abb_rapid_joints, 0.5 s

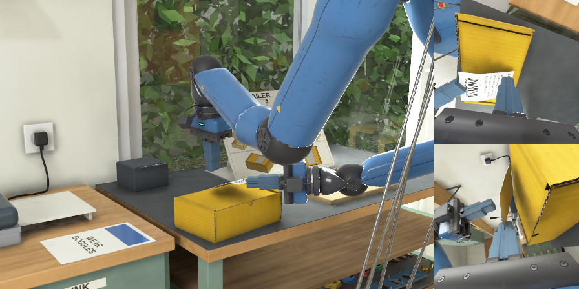R joints -14 -41 112 2 16 -88, 371 -146 973, 97 23 -6, -7 4 -100, 0. L joints -41 29 86 7 -109 -73, 470 -151 1005, 0 -15 -99, 90 -43 7, 0. Torso joints 760. Base. Camera 29 927 1283, 36 -91 -19, -93 -37 -1
T_ROB_R: MoveAbsJ [-13.8,-41.2,111.8,1.5,16.2,-88.4], vmax, fine, tool0;
T_ROB_R: g_MoveTo 0.1;
T_ROB_L: MoveAbsJ [-40.5,28.9,86.2,6.8,-109.1,-73.0], vmax, fine, tool0;
T_ROB_L: g_MoveTo 0.0;
Set_torso [760.0];
Set_base [0.0,0.0,0.0];

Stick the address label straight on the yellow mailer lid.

T_ROB_R: MoveAbsJ [-14.0,-40.2,108.4,1.8,17.2,-87.7], vmax, fine, tool0;
T_ROB_L: MoveAbsJ [-45.2,33.3,75.3,2.8,-106.3,-70.5], vmax, fine, tool0;
Set_base [0.0,0.1,0.0];
